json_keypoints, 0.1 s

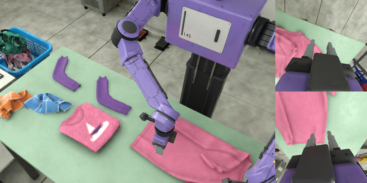R 515 65 933, 0 0 -100, 99 17 0, 43. L 536 422 931, -3 13 -99, 99 17 0, 44. Base. Camera 966 266 1835, -53 -37 -76, -57 82 0
{"right": {"points": [515.2, 64.9, 1052.9, 484.2, 59.9, 932.9, 545.8, 70.3, 932.8]}, "left": {"points": [538.8, 406.0, 1049.8, 567.1, 427.5, 930.8, 504.3, 417.0, 931.0]}, "base": [0.0, 0.0, 0.000]}

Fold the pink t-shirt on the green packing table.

{"right": {"points": [514.3, 43.8, 1046.7, 484.6, 40.0, 926.8, 543.5, 47.9, 926.7]}, "left": {"points": [550.3, 385.8, 1044.0, 579.4, 402.5, 924.5, 516.3, 394.1, 924.9]}}
